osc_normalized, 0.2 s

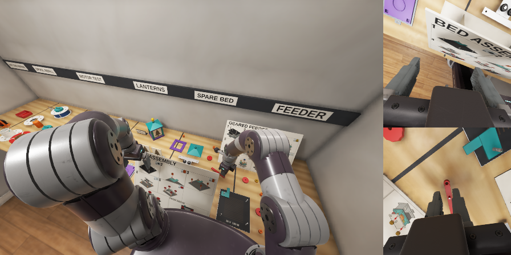R 438 -52 856, 0 -1 -100, -91 41 0, 21. L 236 349 1071, 1 1 -100, 21 -98 -1, 94. Base. Camera 20 26 1585, 69 22 -69, 30 -95 0

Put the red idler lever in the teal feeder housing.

[-0.001, 0.004, -0.019, -0.003, 0.003, -0.001, 0.44, 0.000, 0.000, 0.000, 0.000, 0.000, 0.000, -1.00, 0.000, 0.000, 0.000]
